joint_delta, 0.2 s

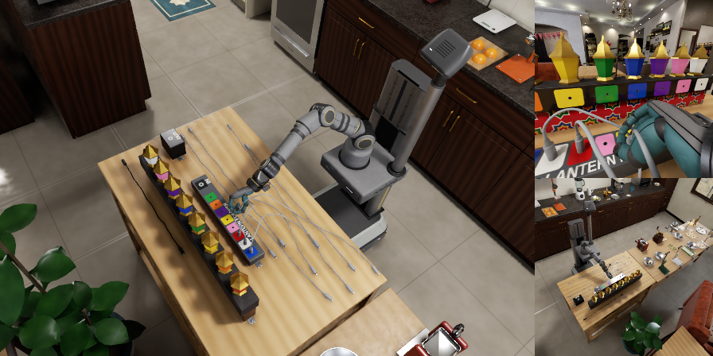R joints 28 48 42 74 -72 15 100, 730 28 82, 47 53 -70, 79 -60 8, 0, tips 14 34 92, 16 42 92, 5 37 62. Torso joints 416. Base. Camera 1178 745 1444, -38 -47 -80, -82 57 5

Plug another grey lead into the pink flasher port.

R585483590529553577301501t501505498i501497498m500500501 B500500500
